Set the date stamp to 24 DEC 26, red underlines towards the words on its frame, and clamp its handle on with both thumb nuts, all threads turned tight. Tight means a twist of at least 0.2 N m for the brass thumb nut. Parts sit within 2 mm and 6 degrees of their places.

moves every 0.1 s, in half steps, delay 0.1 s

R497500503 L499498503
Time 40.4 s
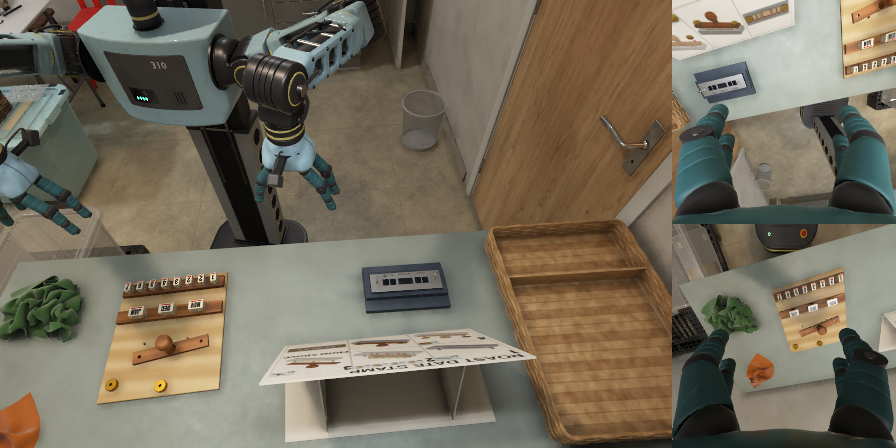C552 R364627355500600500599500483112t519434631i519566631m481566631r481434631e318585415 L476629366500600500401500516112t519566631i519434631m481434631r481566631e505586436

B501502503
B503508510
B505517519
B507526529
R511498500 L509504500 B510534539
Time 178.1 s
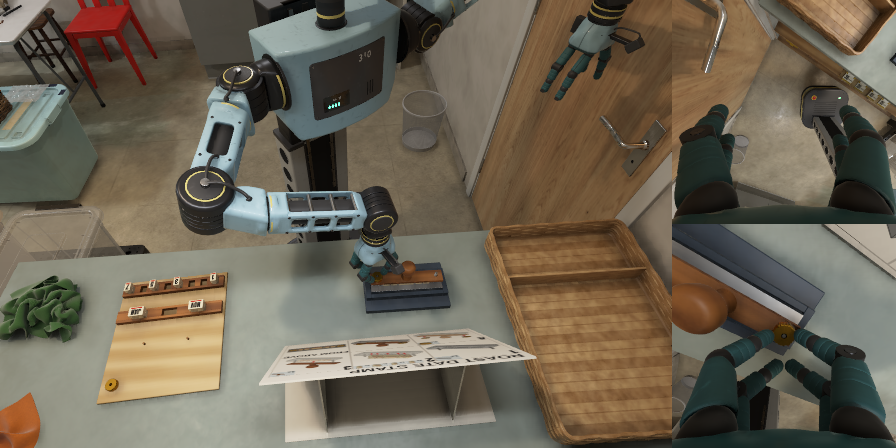C552 R513696366500600501407500463020t518482631i519518631m481509628r481491628e439622356 L626629445500600500417500444112t519566631i519434631m481434631r481566631e599586516

R506500504500562500500t500499500i500501500m500499499r500501499
Rt500497500i500503500m500501500r500499500
Rt500496500i500505500m500504500r500496500
Rt500492500i500508500m500513502r500487502
Rt500495500i500505500m500513502r500486502
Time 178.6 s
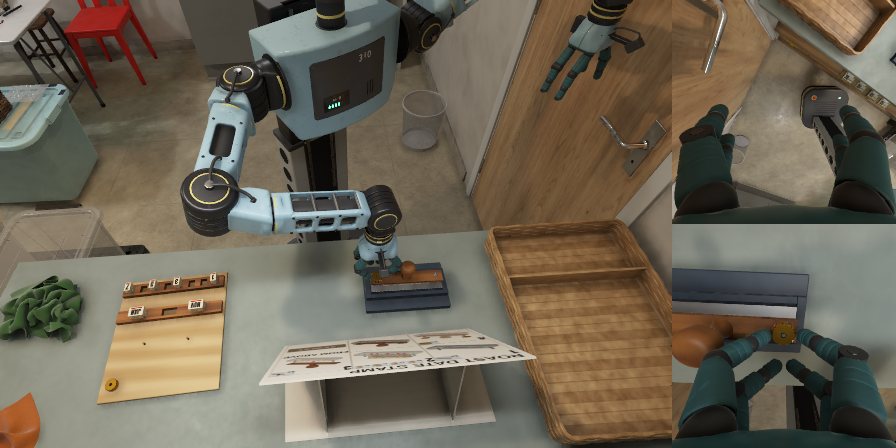C552 R514696366500600501401500490030t518477631i519523631m481513628r481487629e440622356 L626629445500600500417500444112t519566631i519434631m481434631r481566631e599586516

Ri500502500m500511502
Rm500507502r500493502
Rr500496501
Rm500503501
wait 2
R498484501t500499500i500501500m500502500r500498500
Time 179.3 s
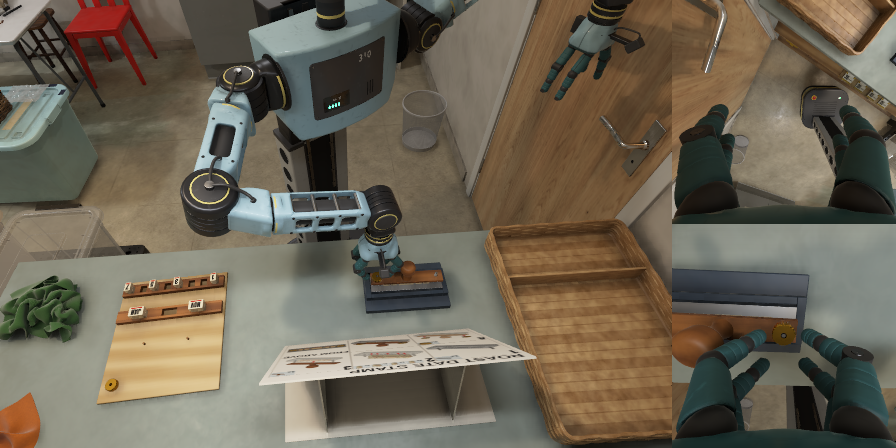C552 R514696366500600501401500489035t518474631i519526631m481525631r481475631e440622356 L626629445500600500417500444112t519566631i519434631m481434631r481566631e599586516

R496464502
R488436497
R473418492500502500500i500501500e466460502 Le501500497
R440418478500504500500
R407428466500506500500
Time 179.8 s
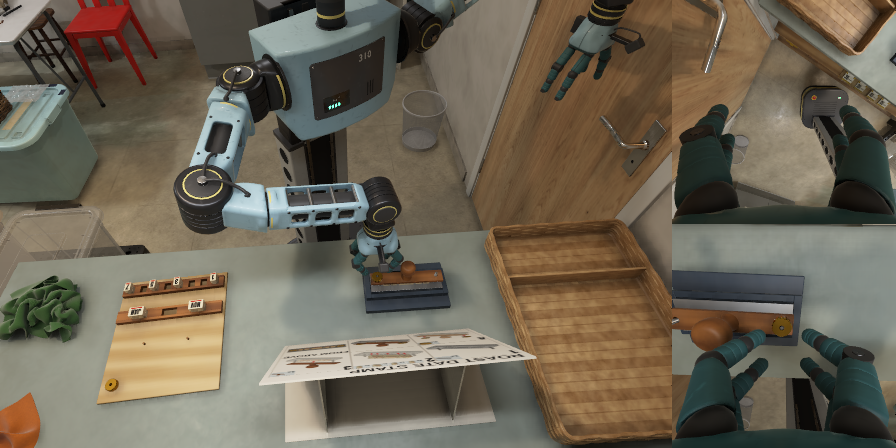C552 R512687365500600500401500490037t518473631i519527631m481527631r481473631e435617357 L626629445500600500417500444112t519566631i519434631m481434631r481566631e599586516

R380448454500508500500
R365466450500508500500
R357478447501510502500
R355484447501510502500
R354486446501510502500
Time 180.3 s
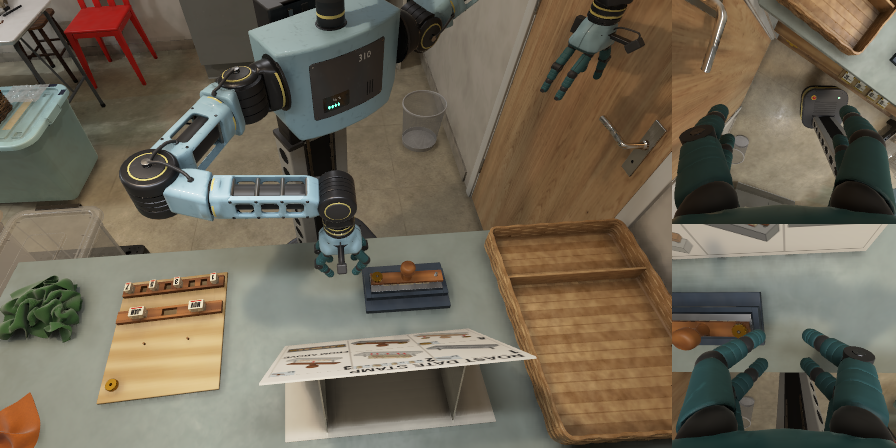C552 R489678356501600500400501495038t518473631i519527631m481527631r481473631e410616365 L625629445500600500417500444112t519566631i519434631m481434631r481566631e599586516

R355486447501510502500
R354486446501510502500
R354488446501512502500
R354488446501512502500
R354490446499512503500
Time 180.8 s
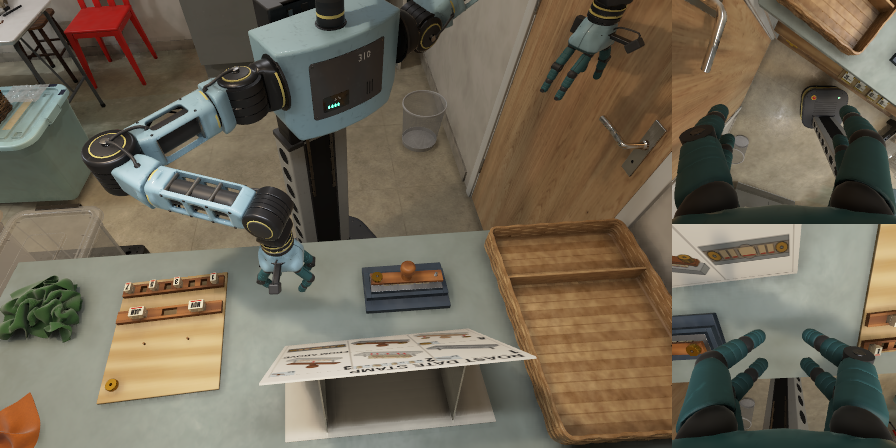C552 R462675345502600501400502502038t518473631i519527631m481527631r481473631e391617381 L625629445500600500417500444112t519566631i519434631m481434631r481566631e599586516

R352494446499512503500
R352498446499512503500e462510562
R354502446501512502500e471510554
R354508446501512502500e478512544
R354510446499512503500
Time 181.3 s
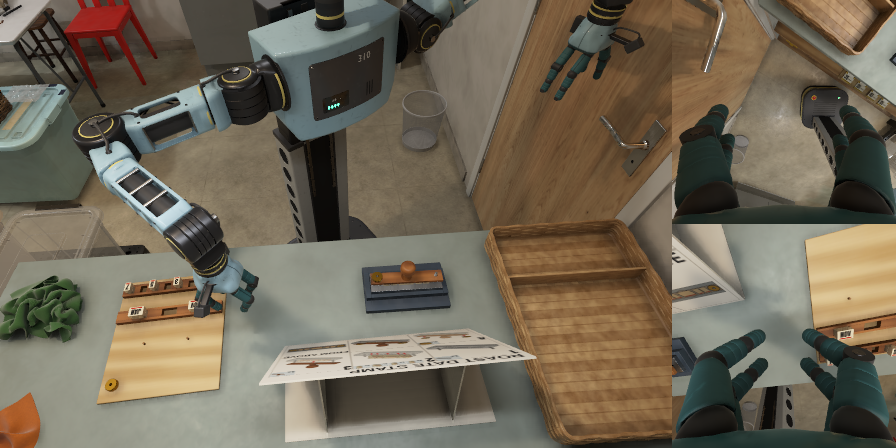C552 R434674335501600501401501510038t518473631i519527631m481527631r481473631e383619394 L625629445500600500417500444112t519566631i519434631m481434631r481566631e599586516

R355514447499512503500
R355514447499512503500
R355514447499510503500
R354514446498510501500
R354514446498510501500
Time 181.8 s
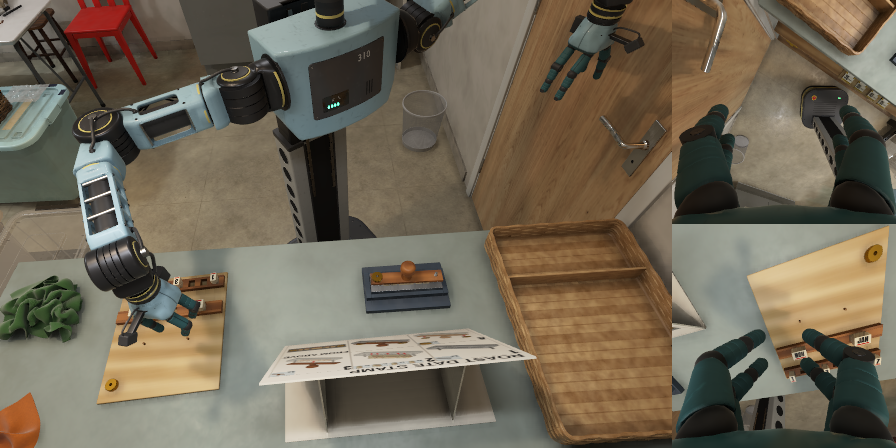C552 R407677324501600501402501518038t518473631i519527631m481527631r481473631e382619396 L625629445500600500417500444112t519566631i519434631m481434631r481566631e599586516

R354516446499510503500
R357524447497510503500
R367546451497510503500
R381570458497510503500
R410594469497508503500
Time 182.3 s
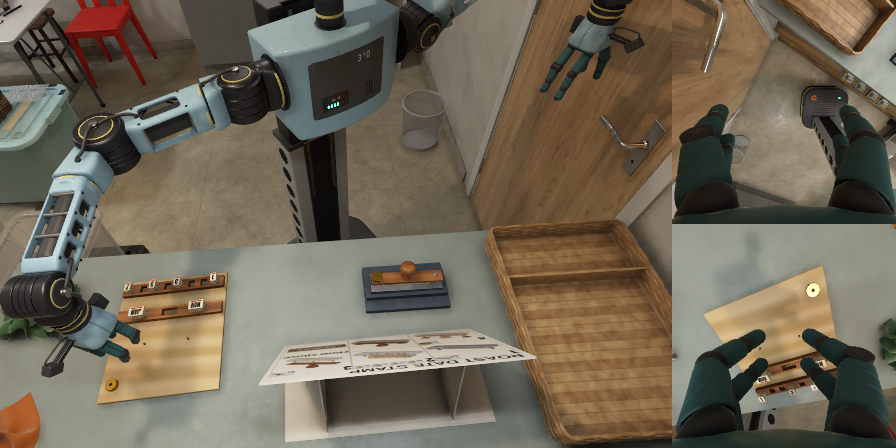C552 R382681314502600501403502524038t518473631i519527631m481527631r481473631e385618390 L625629445500600500417500444112t519566631i519434631m481434631r481566631e599586516

R438608479497506503500
R465596489
R481576495498504505500
R489546500
R494522502497502503500
